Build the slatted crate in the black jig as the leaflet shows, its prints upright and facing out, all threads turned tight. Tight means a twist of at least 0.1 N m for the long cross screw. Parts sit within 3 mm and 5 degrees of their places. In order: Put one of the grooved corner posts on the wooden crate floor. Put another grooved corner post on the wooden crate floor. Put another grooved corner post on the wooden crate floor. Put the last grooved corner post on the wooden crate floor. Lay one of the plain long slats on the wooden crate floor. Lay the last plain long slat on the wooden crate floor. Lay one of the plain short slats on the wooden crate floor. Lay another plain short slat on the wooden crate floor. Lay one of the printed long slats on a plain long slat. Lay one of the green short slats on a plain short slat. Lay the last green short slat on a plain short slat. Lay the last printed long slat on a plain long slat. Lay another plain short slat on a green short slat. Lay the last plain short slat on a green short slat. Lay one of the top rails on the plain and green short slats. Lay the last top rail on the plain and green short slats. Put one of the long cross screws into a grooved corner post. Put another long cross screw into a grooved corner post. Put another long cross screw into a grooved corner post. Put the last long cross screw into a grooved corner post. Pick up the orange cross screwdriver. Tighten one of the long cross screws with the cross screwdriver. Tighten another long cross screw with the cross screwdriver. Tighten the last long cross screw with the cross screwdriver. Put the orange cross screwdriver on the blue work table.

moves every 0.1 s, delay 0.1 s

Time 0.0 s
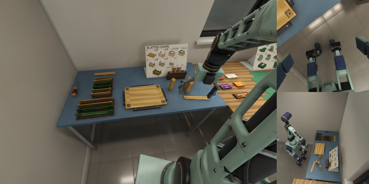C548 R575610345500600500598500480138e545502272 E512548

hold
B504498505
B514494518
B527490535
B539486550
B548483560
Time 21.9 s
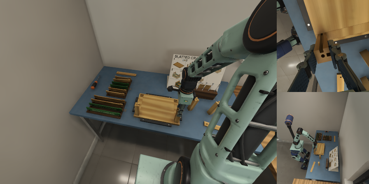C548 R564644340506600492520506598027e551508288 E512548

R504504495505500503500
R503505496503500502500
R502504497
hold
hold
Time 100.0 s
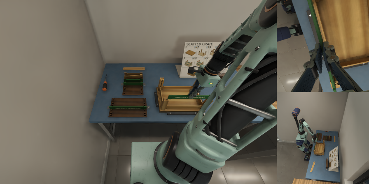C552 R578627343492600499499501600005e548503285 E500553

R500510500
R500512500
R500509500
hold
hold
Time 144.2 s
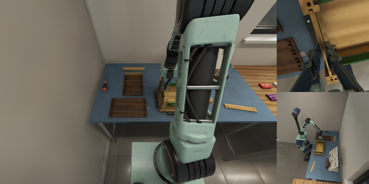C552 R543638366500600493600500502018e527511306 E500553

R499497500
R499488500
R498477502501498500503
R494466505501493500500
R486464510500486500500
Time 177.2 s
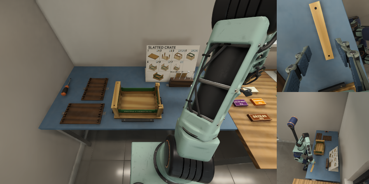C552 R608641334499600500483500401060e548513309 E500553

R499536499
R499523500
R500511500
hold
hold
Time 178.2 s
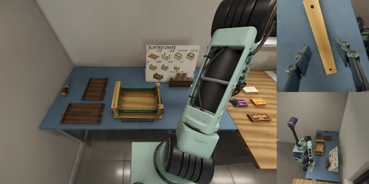C552 R608661334500600500483500401060e555521317 E500553

R500521500
R500512500
hold
hold
R499500500500500500460
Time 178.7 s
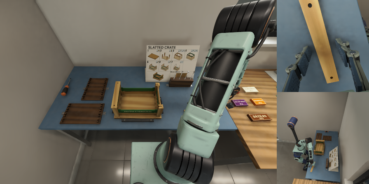C552 R608668334500600500483500401060e560526320 E500553

R500500500500500500460
R500500500500500500460
R500500500500500500460
R500500500500500500461
hold
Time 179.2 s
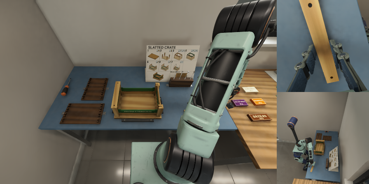C552 R608668334500600500483500401033e560526320 E500553

hold
hold
R496492501
R490484502500498500500
R479478504500492500500
R468475506500485500500
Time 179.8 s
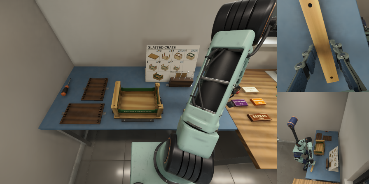C552 R606665334500600500484500401033e557523318 E500553

R465477506500480500500
R467480506499476501500
R466480507499470501500
R463479508500465501500
R462478507500464500500
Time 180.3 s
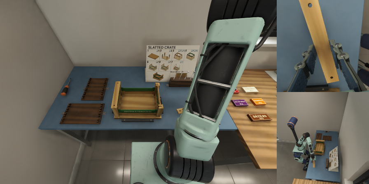C553 R588652337500600500525500403033e544512308 E500553

R462478507499464500500
R462478507499464501500
R462478507500463501500
R462478507500463501500
R462478508500464500500
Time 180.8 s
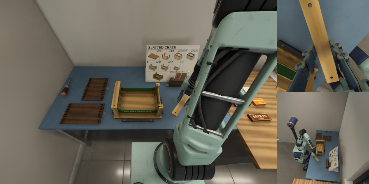C552 R567640341500600500581500442033e536504292 E500553

R463478508500468500500
R463479507500472501500
R464480507500478501500
R466483507500485501500
R474492505499493501500
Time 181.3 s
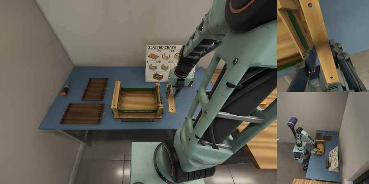C552 R547629345501600501600499494033e533500280 E500553

R484500503
hold
R498501500
R500500500501500500500
hold
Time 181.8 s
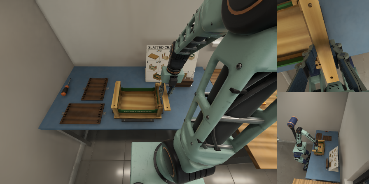C552 R540627346500600500600500501033e532500280 E500553

hold
R495502505
R490505510
R488506513
R489506512
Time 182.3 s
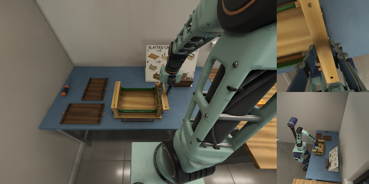C552 R537628348500600500600500501033e531501282 E500553

R491507510500500501500
R493507508
R496507505
R498505502
R500503500
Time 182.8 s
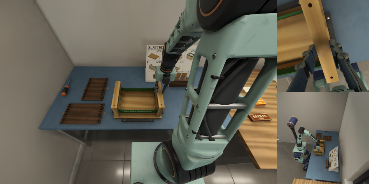C552 R533632353499600500600501501033e529503288 E500553

R500502500
hold
R500501500
hold
hold
R500501500500500500517
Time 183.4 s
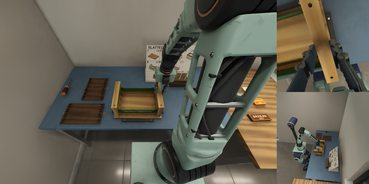C552 R533633353499600500600501501033e528503289 E500553

hold
hold
hold
hold
hold
R500495500
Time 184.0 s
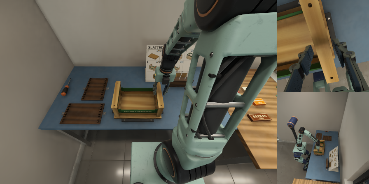C552 R533633353499600500600501501050e528503289 E500553

R500486500
R503478504500498500500
R509473511500494500500
R517476521499486500500
R525482532500477500500
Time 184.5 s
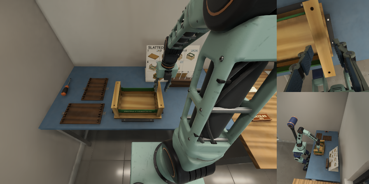C552 R535624355499600500600501505050e530501285 E500553

R529489539500470500500
R531494541500466500500e504513534
R532497541500464499478
R532499540501464499500
R531501540501465500500
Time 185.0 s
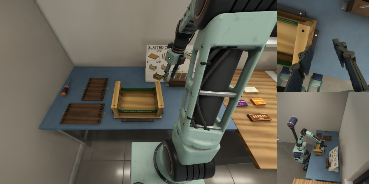C552 R550618375500600499582501557049e533507300 E500553

R532502541501464500500
R531503541501467500500
R530504539502472500500
R525507532502480499500
R516509522501490499500
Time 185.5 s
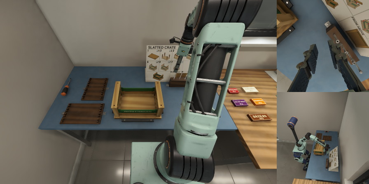C552 R566619397500600499534501594028e543520318 E500553

R508507512501497500500
hold
hold
R499500500
hold
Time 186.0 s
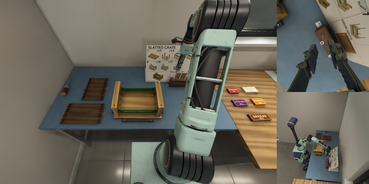C552 R571622403500600500526500597028e547525323 E500553

hold
R499507499500499500500
R498515499
R499519499
R499516500
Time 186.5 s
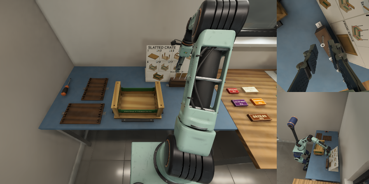C552 R571626403500600500525500597028e547526324 E500553

R500509500
hold
hold
R500500499500500500472
hold
R500500500
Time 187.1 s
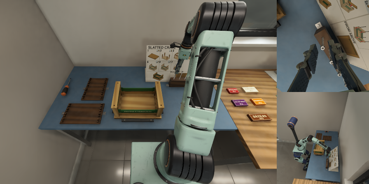C552 R571629403500600500525500597027e547527325 E500553

hold
hold
hold
hold
hold
R500489500
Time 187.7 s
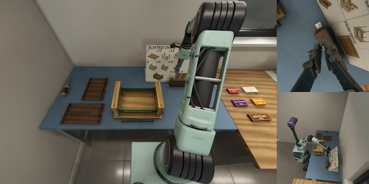C552 R571629403500600500525500597009e547527325 E500553

R500477500
R500462500
R499453500
R497447499500498500500
R493447498500495500500
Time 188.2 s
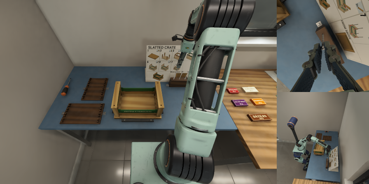C552 R571615403500600500525500597009e546523321 E500553

R481453495500489500500
R467461493499482500500
R456472490499475500500
R451483488499470500500
R448492487500467500500
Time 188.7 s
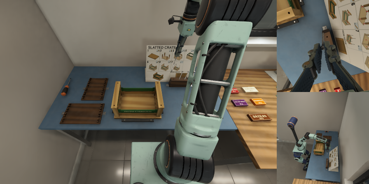C552 R558591400500600500498500600009e542516313 E500553

R446497487500465500500
R446499487500465500500e484491486
R446500487499465501500
R446500486499465501500
R447500487500465501500
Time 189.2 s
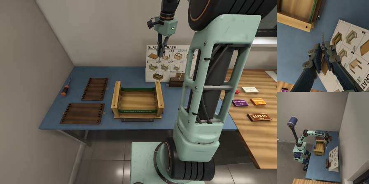C552 R529589392501600500438500578009e534510305 E500553

R447500487500465501500
R446500486500465500500
R446500486500465500500
R446500487500465501500
R447500487500467501500
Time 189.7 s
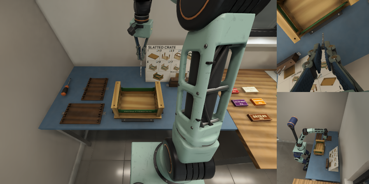C552 R499589385501600501403501523009e528508302 E500553

R447500487500469501500
R447499487500473500500
R448500487500478500500
R455500489500486501500
R467501492500493501500
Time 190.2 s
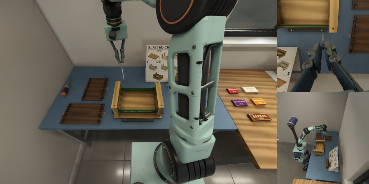C552 R471589377501600501405501470009e520511305 E500553

R481504496
R492507498
hold
R500501500
hold
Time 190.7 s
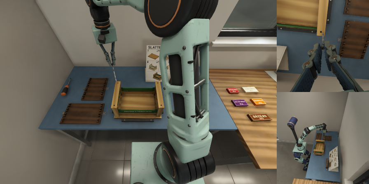C552 R461591375500600501407500464009e517513307 E500553

hold
R504503500
R507505499
R506504499
R503503499
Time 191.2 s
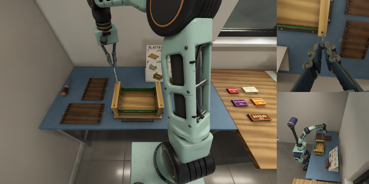C552 R463592375500600501407500464009e517512307 E500553

R501504499
R501505500
R501506501
R500507501
R500508501
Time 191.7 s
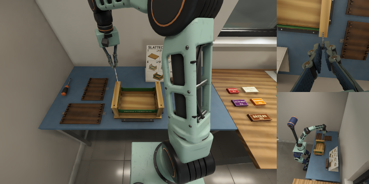C552 R463595375500600501407500464009e518512307 E500553

R500509500
R500506500
R500503500
hold
hold
R500509500
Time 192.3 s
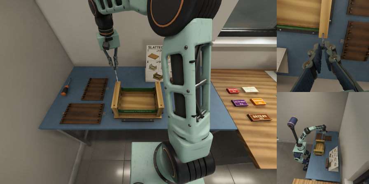C552 R463598375500600501407500464009e518513307 E500553

R499519500500499500500
R499529500
R498533500e494505506
R499535500
R499536499500500500500
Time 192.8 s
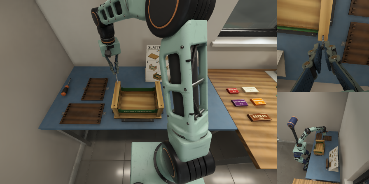C552 R463609375500600500407500463009e516515310 E500553

R501536499
R500534500
R500529500
R500522500
R500511500
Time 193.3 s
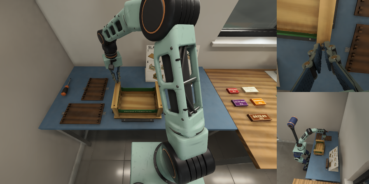C552 R463628375500600500407500463009e514519315 E500553

hold
hold
R500502500500523500500
R500502500500545500500
R500502500500555500500
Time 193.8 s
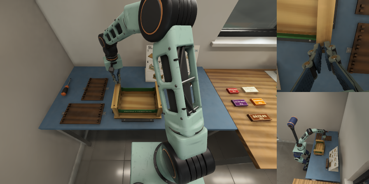C552 R463630375500600500403500475009e513520316 E500553

R500502500500555500500
R500502500500555500500
R500502500500556499500
R500502500499555499500e484500492
R500502500500555500500
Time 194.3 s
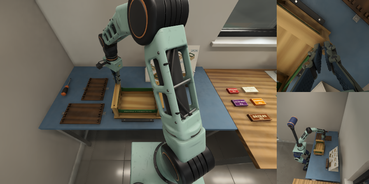C552 R462630375500600501427499569009e507519312 E500553

R501502500500555500500
R501502500500556500500
R501502500500555500500
R501501500500555500500
R501501500499555500500
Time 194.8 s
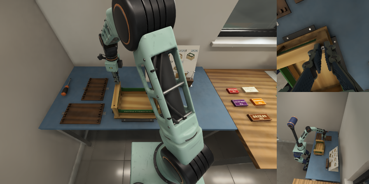C552 R463630375500600501520499598009e501518308 E500553

R501501500499555500500
R500501499500555500500e484504492
R500501499500556499500
R500501499500556500500
R500501499500554500500
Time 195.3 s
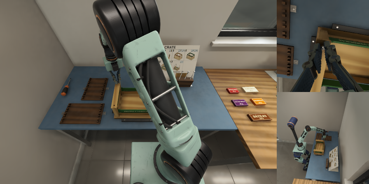C552 R463630375500600501594500533009e494519303 E500553

R500501500499554500500
R500501500499555500500
R500501499500556500500
R500501499501555500500e483506491
R499501500500554500500
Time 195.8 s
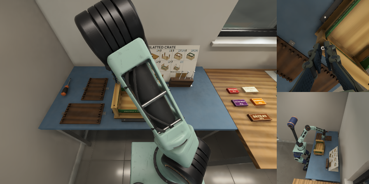C552 R463630375500600500578500437009e487521300 E500553

R499501500500554500500
R499500500500555500500
R499500500500555500500
R499500500500555500500
R499500500500553500500e483510492
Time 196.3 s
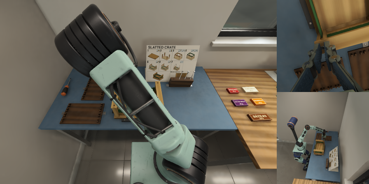C552 R463630375500600500487500401009e479525296 E500553

R499500501500544500500
R499500501501532500500
R499500501501517500500
R499500501500506500500
R499500501500501500500
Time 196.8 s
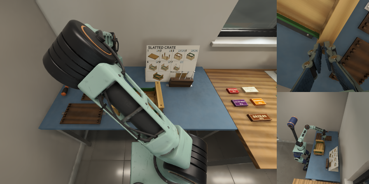C552 R463631375500600500426500433009e473529294 E500553

hold
R499500501500499500511
hold
hold
hold
